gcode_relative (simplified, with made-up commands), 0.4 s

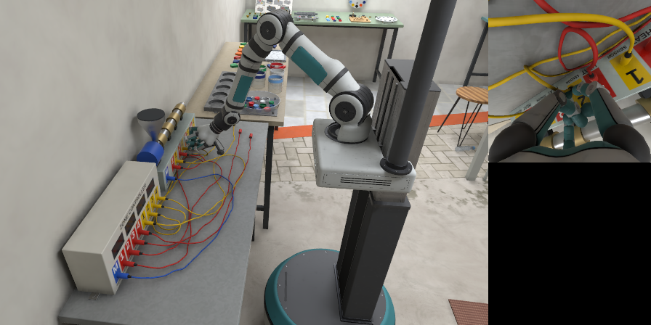R 663 -208 44, 70 -1 -71, 71 -1 70, 38, tips 0 28 100, 8 10 143, 15 20 106, -17 21 107, -10 9 144. Base. Camera 290 1095 872, 9 -82 -56, -99 -11 0

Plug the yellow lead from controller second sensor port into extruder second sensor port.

G91 G1 X-2.1 Y0.1 Z0.6 A0.0 B0.0 C0.0 S37.7
M100 (index) -2.6 -18.2 3.7
M100 (little) 6.0 -16.2 1.0
